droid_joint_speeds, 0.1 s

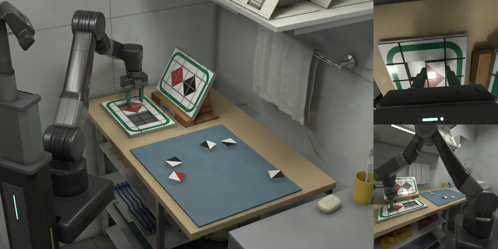R joints -11 48 71 0 61 -43, 639 47 30, 0 0 -100, 81 -59 0, 47. Torso joints 347. Base. Camera -1330 -1089 1215, 79 36 -50, 42 -91 2

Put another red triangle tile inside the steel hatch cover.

[0.00, 0.02, 0.01, 0.00, -0.02, 0.00, 0.66, 0.000, 0.000, 0.000, 0.00]
